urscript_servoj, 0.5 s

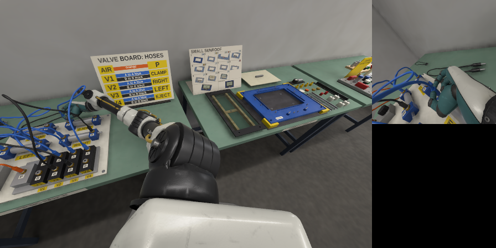R joints 39 40 54 90 -43 16, 662 -470 85, 56 76 -34, 80 -59 0, 2, tips 17 34 106, 19 57 108, 7 45 63, -10 43 56, -22 42 51. Torso joints 340. Base. Head -85 49. Camera 19 -83 577, 3 -65 -76, -100 -9 4
servoj([0.6791, 0.6949, 0.9378, 1.5638, -0.7522, 0.2780])
rq_move(249)
set_thumb([0.017, 0.034, 0.106])
set_index([0.019, 0.057, 0.108])
set_middle([0.007, 0.045, 0.063])
set_ring([-0.010, 0.043, 0.056])
set_little([-0.022, 0.042, 0.051])
set_torso([0.340])
set_base([0.000, 0.000, 0.0000])
set_head([-1.4816, 0.8529])

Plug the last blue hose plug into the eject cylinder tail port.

servoj([0.6921, 0.6911, 0.9100, 1.5707, -0.7579, 0.2563])
rq_move(254)
set_thumb([0.020, 0.055, 0.094])
set_index([0.023, 0.036, 0.091])
set_ring([-0.011, 0.044, 0.054])
set_little([-0.021, 0.042, 0.051])
